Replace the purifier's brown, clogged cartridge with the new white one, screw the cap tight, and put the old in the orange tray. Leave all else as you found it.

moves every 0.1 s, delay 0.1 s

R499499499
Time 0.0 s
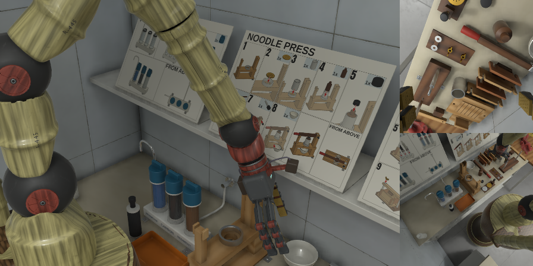C529 R544668433538591484525506597132e462520422

R499501499
R499508500e503510502
R499517500e503519502
R498524499e503525502
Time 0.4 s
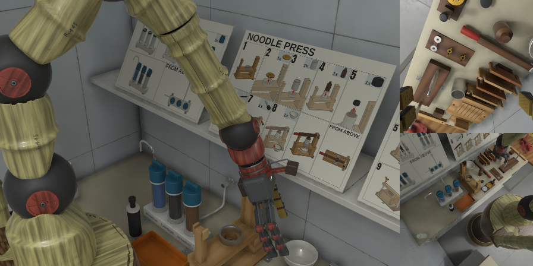C529 R544672433538591484525507597132e462523422

R499524499e503526502
R499524499e503526502
R499522499e502525501
R499517500e500522500
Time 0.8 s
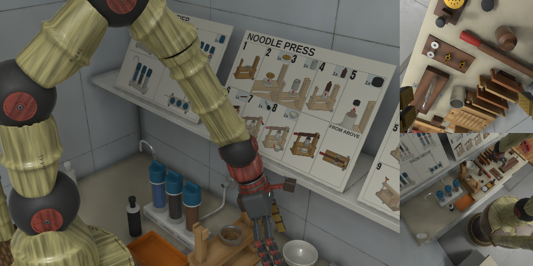C529 R544683433538591484525506597132e463534422

R499509500e499515500
hold
hold
hold
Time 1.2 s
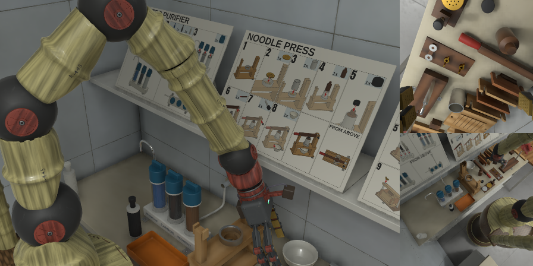C529 R544685433538591484525506597132e461537422

hold
R499499499500501500460
R497496501502504499460
R494493503505508498460
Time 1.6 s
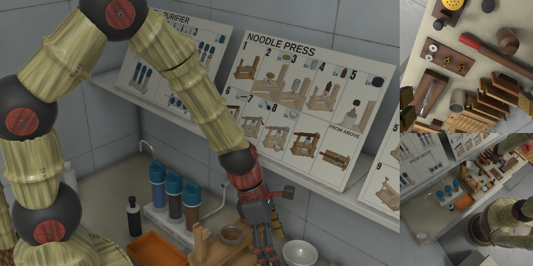C529 R544685434538591484527505596132e461537422

R488487507509516497500
R482481511513524497500
R476476516517532496460
R472473520520539496460
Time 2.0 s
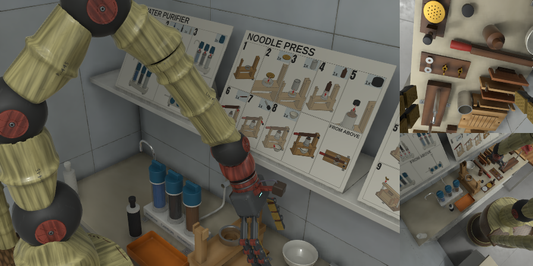C529 R539680437538592487551491586121e455535420

R468473523522543496460
R466474525523544497460
R465478526524545498460
R465480527524545499460
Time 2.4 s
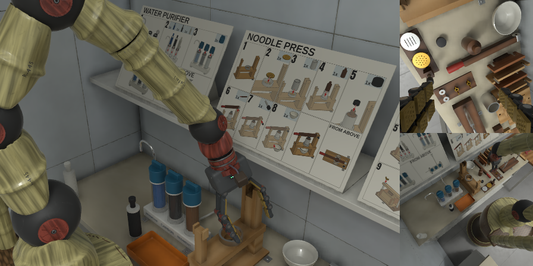C529 R524668448538592494590465525081e435530414

R465485528523545500460
R464489530523545502500
R465493531523544503500
R466496532522543504500
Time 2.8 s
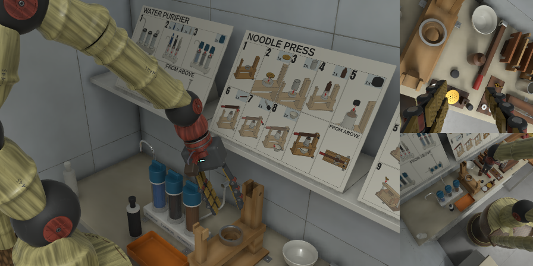C529 R510664461536593501584468455044e425531409

R467500533522544505500
R468503534522545506500
R469505536521545507500
R471505538521545508500
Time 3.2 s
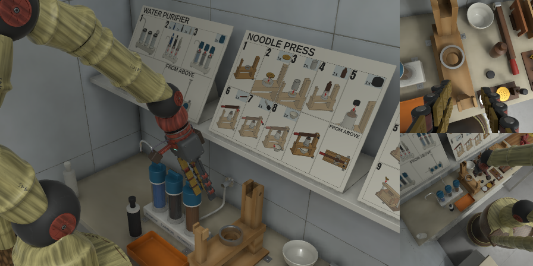C529 R497665475532594507540493408041e423534408

R473506539521546510500
R475505540520546511500
R477503540519544511500
R480501540517542511500
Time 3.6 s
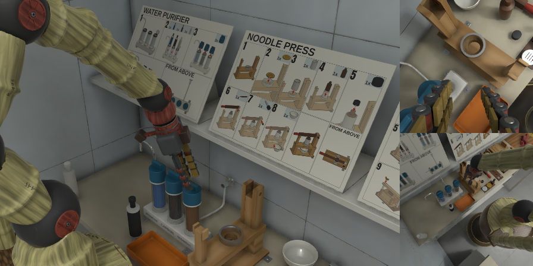C529 R487667492527595514475521405041e426536412

R484499534515537511500
R489497528512530510500
R493497519509520507500
R496497511505512504500
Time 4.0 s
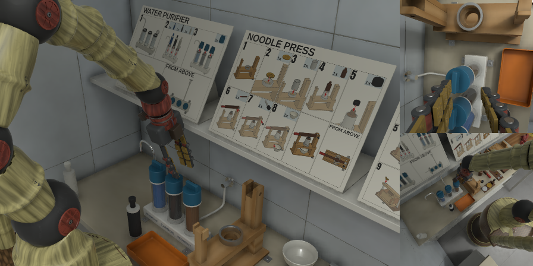C529 R482667505522596519435529430041e428537417

R498498504503505502500
R499498500
hold
R500498498500500500500
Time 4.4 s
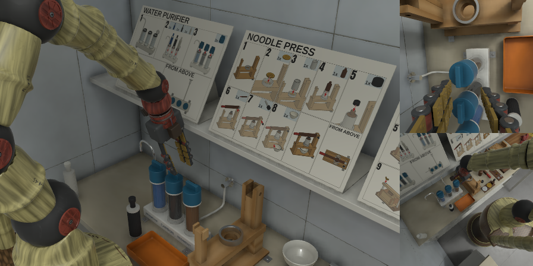C529 R481667506521596521431529433041e428537418

hold
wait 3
R499498498
R499497497
hold
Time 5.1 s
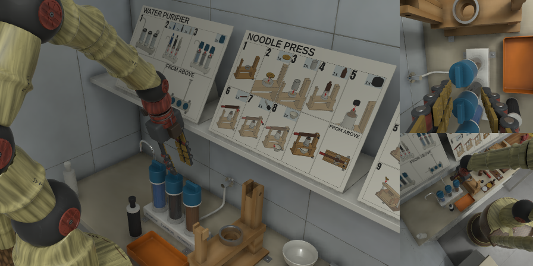C529 R481666506521596520431529433041e428537418

hold
hold
R503505501500500500491
R506512504
R509521507
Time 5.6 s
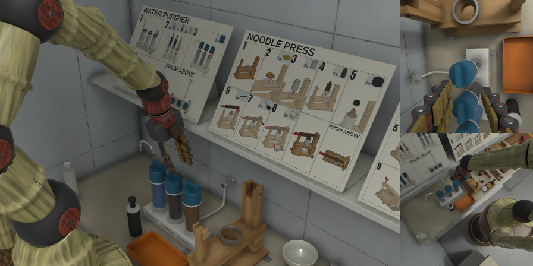C529 R482667506521596520431529433041e429538418

R512525511
R512528510
R511526510
R509523507
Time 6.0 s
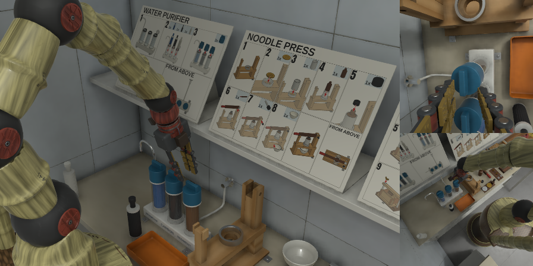C529 R486678511520596519431528433032e435541428

R506521504
R504516502
R502510501
R501504500
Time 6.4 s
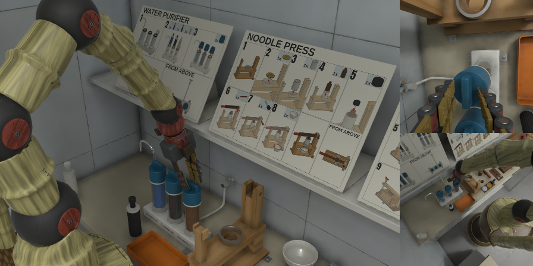C529 R489687514521596520431529433032e440546436

hold
hold
R500498498501500500468
hold
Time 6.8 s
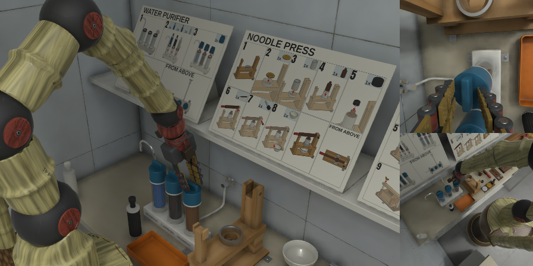C529 R489688514521596520431529433032e440547437

hold
R500498499
hold
hold
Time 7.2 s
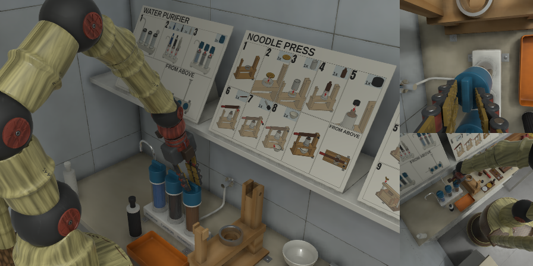C529 R490688514521596521431529433017e440546436

hold
hold
R500498499500499499500
R500498499498491498500
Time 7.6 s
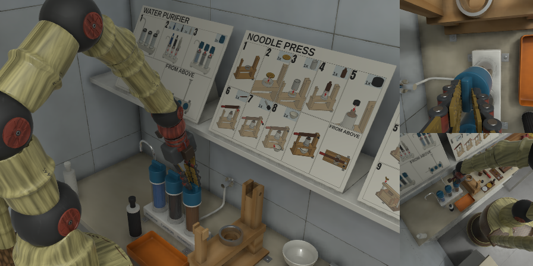C529 R490689514521596520431529433013e440547437

R500498499496480495500
R500498499492464491500
R500498499489451488500
R500499499488444488500
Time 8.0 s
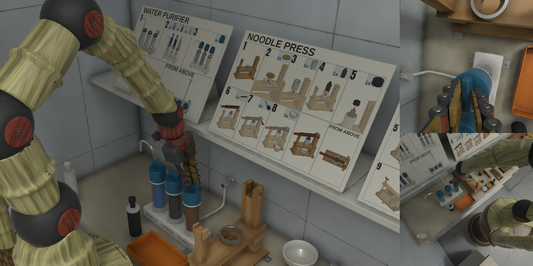C529 R489688514521596520461527412014e440545438

R500499499488443488500
R500500499488443488500
R500500499488444487500
R500500499488444487500
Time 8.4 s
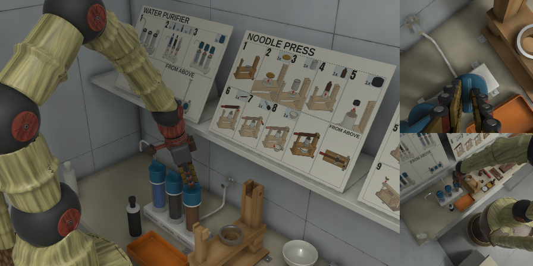C529 R489688514520596520541510409012e442543440

R500500499488444488500
R500499499488443489500e504499505
R500499500488443488500
R500499500488444487500
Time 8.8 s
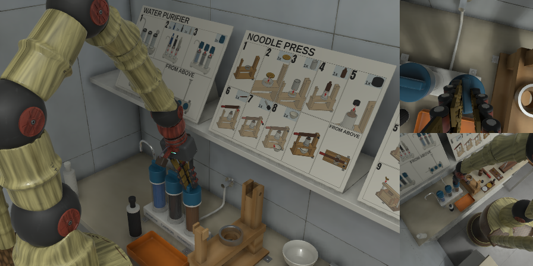C529 R490688514520596521593488467012e443541441

R500499500487444487500
R500499500487444487500
R500499500488445488500
R500499499490454489500
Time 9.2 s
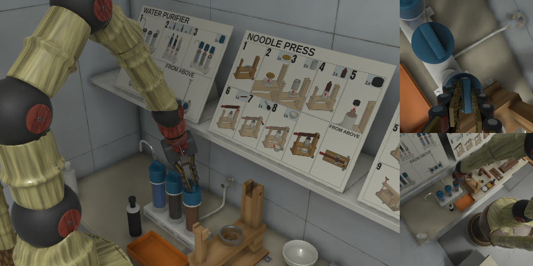C529 R490688514520596520585473545014e444539444

R500498499493466491518
R499498499496480495500
R499495499498493498500
R497486497501503500500
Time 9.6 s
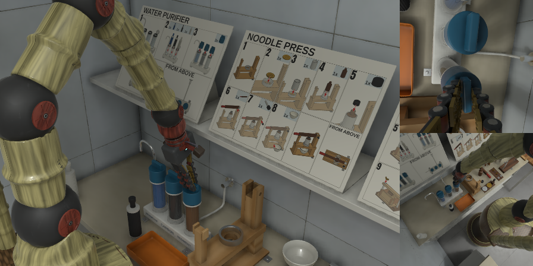C529 R490688514520596520556472578014e444538444

R495478495503512501500
R496482494507529505500
R499492496510546509500
R501499498511554512500
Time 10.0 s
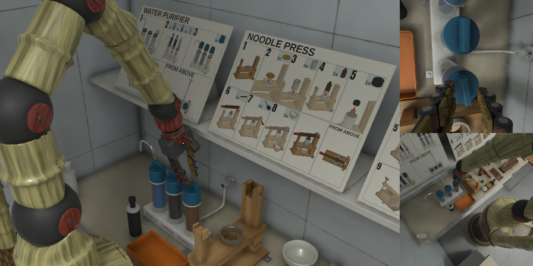C529 R488682513521595521577470557032e441536439

R501500500512555512500
R500499499512556512500
R499498498512556512500
R499498497512556511500
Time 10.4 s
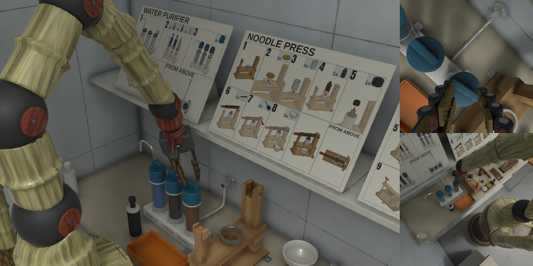C529 R488683513521596520596483479032e440538438

R500498498513556511500
R500498499513556512500
R500498499513555512500
R500499499512555512500
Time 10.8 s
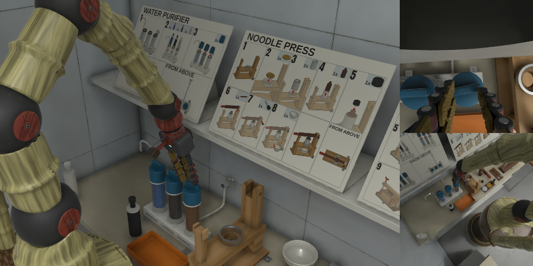C529 R488682513521596521552507415032e439540436

R499498498512556512500
R499498498512556512500
R500500499512553511500
R502510500509540508500
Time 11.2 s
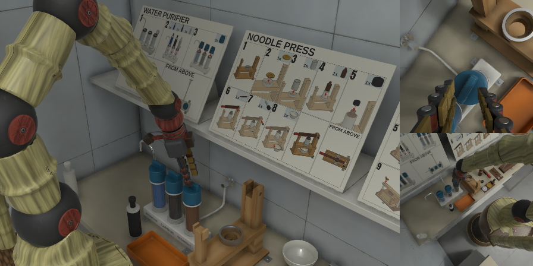C529 R488682513521596520474525407032e439541435

R504517502505522504480
R503514502498490498500
R502505501492461492500
R500499498489447489500
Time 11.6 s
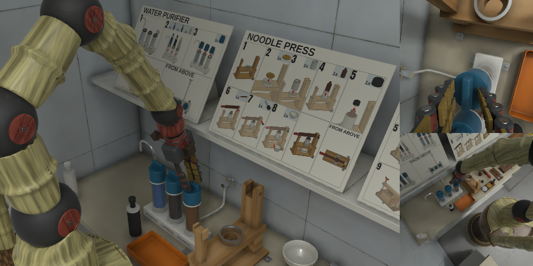C529 R490688514521596520455528415032e441544438

R499497497488444488500
R499498497488444488500
R501499498488444488500
R501499499488445488500
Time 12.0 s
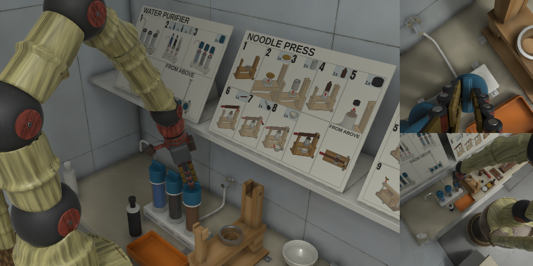C529 R489688514521596521541510410013e442542441

R500499500488445488500
R500499499487444488500
R500498499487444488500
R500498499488444488500
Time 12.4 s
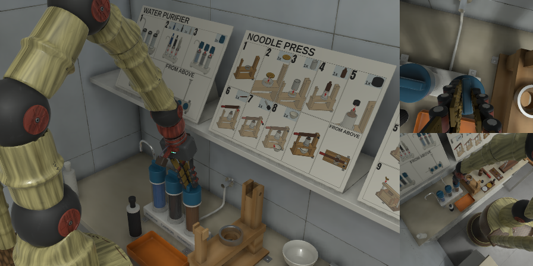C529 R490688514521596520590489457013e443540442

R500498499488444489500
R500498498488444488497
R500498498488446488500
R500498498490455490500
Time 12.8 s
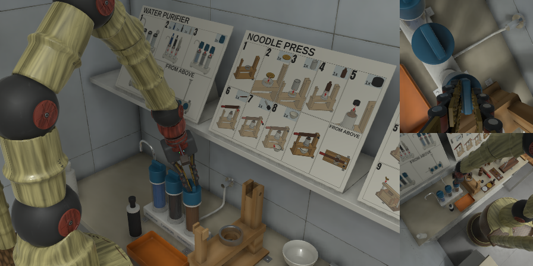C529 R490688514521596521584472546015e445538445

R500497499492466493517
R500497499496481496500
R500496498
hold
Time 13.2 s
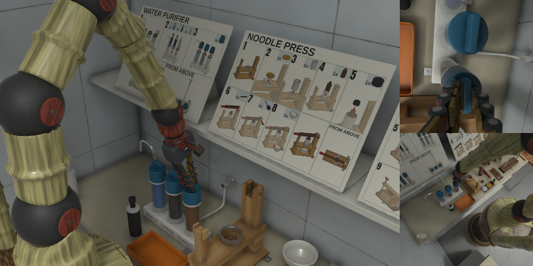C529 R490688514520596520556472578015e445537446

hold
hold
hold
hold
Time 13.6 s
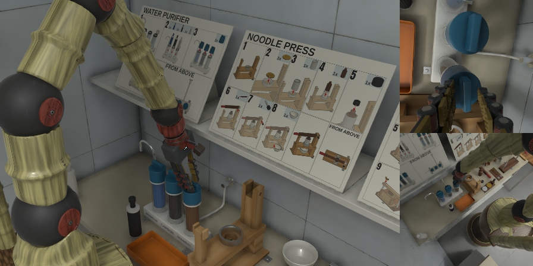C529 R490687514521596520556471578032e445536446

hold
R497488497501505501500
R495479495503512502500
R496481495507529506500
R498492496510545510500
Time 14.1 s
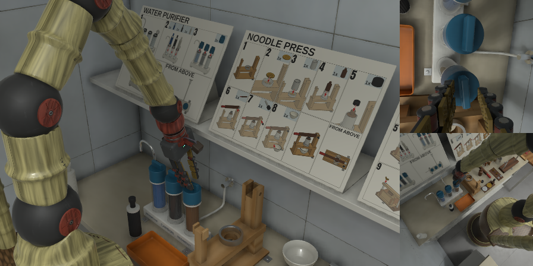C529 R489684513521596521562471573032e443535442

R500498499512554512500
R501499500512556512500
R500499499512556512500
R499498498512555511500
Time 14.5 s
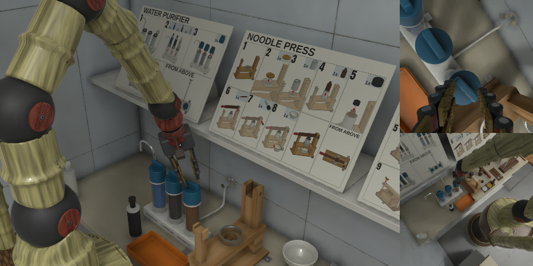C529 R489682513521596520598479499032e441536440

R499498498512555511500
R500498498512556512500
R500498499513556512500
R500498499513556512500
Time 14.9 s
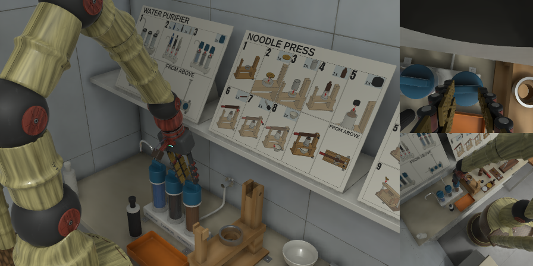C529 R488682513521596520568500427032e440537438

R500498499512556511500
R500498498512556512500
R499499498512555512500
R500500499512553511500
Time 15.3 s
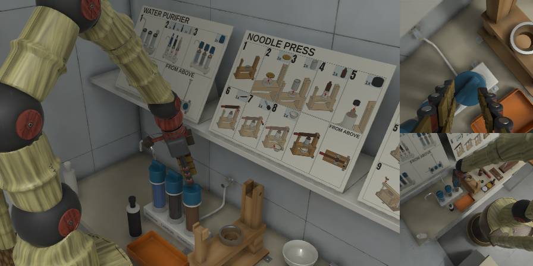C529 R488682513521596520504520402032e440539437

R502509501509540508500
R504518502505522504480
R503515501498490498500
R501505500492461492500
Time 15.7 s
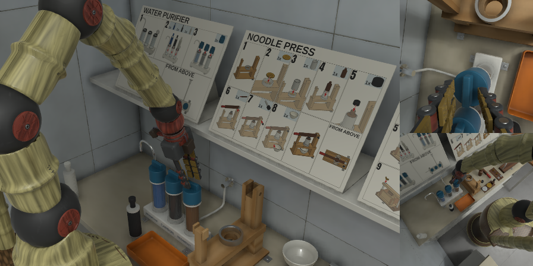C529 R489687514521596520449528419032e442542440

R500498499489446489500
R499498497488444488500
R500498497488445488500
R500499498488445488500
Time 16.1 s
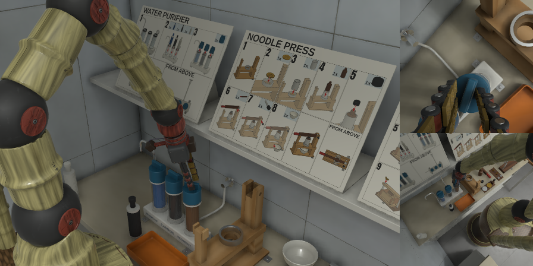C529 R489687514521596521522516404019e442540441

R501499499488444488500
R500499499487444488500
R500498499487444488500
R500498499488444489500
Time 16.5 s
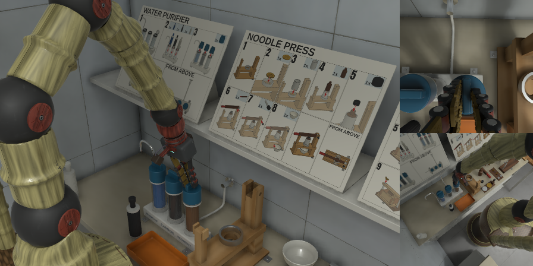C529 R489688514521596520585492449013e444538444

R500498499488444489500
R500498499488445488500
R500498499488444488500
R500498499488446488497
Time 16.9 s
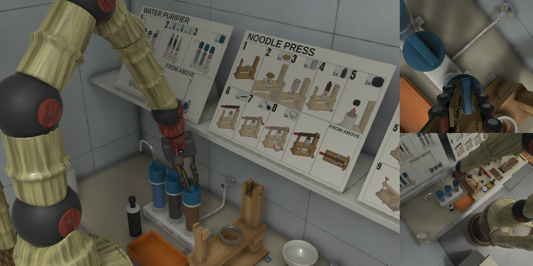C529 R490688514521596520593474527015e445536446

R500498499490455490500
R500497499493466492517
R500497498496481496500
R500495498
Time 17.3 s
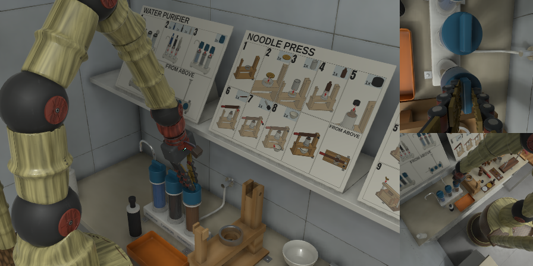C529 R489688514521596520558471577015e446535447

R498486496501504500500
R496477495503512502500
R495481494507529506500
R498492496510546510500
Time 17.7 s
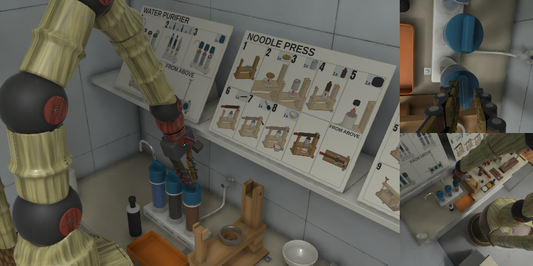C529 R489682513521596520565471570028e443532442

R500499499512554512500
R501500500512556512500
R500499499512556511500
R499498498512556511500
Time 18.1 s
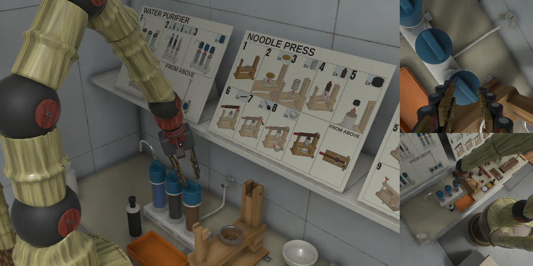C529 R489682513521596520597477510032e442534441

R499498498513555511500
R499498498513555512500
R500498498513556512500
R500499498512556512500
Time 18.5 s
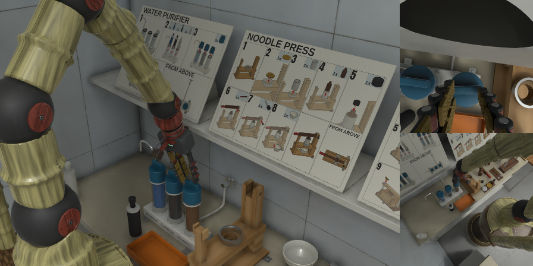C529 R488682513521596521576497435032e441535439

R500499499512556512500
R500498499512555512500
R500497499513555511500
R500500498512553511500
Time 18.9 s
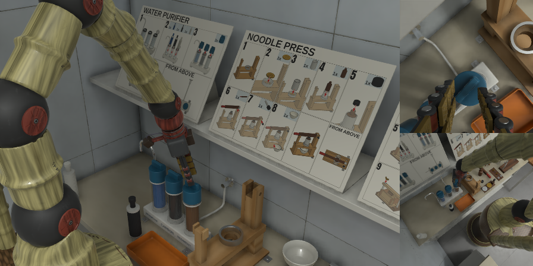C529 R489682513521596520494522403032e440537438

R501509500509541508500
R504518503505522505480
R503515503498490498500
R502505500492461492500
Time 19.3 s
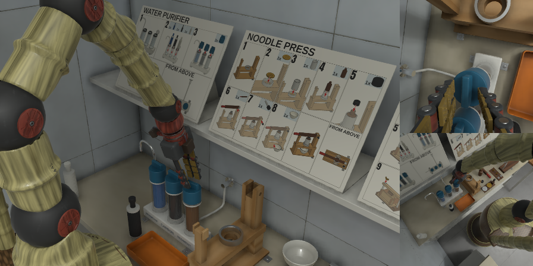C529 R489687514521596520449528419032e442541441

R500498498489447488500
R499497496488444488500
R499498497488444488500
R501499498487444488500
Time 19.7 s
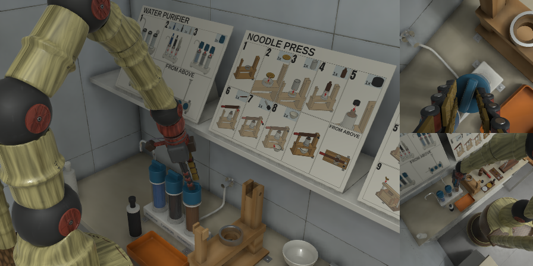C529 R489687514521595521522516404019e443539443

R501500499487445488500
R501499500487445488500
R500499499488444489500
R500498499488444489500
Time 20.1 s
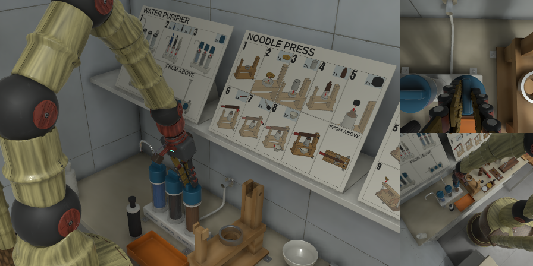C529 R490687514521596520585492448013e445537445

R500498499488444488500
R500498499488444488500
R500498498488444488500
R500498498488446488497
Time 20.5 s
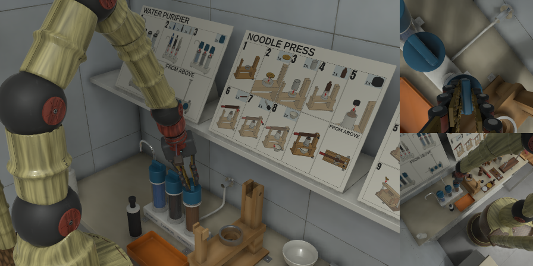C529 R490687514521596520593474527015e446535447

R500498498490455490500
R500497499493466493517
R500497499496481496500
R500496498
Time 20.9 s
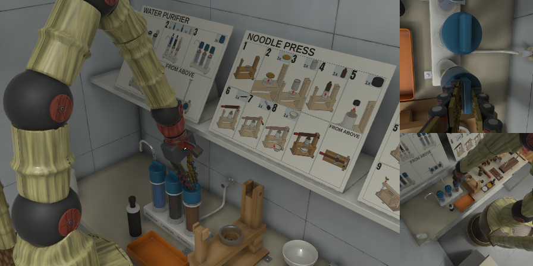C529 R489687514520596520558471576015e447534448

hold
hold
hold
hold
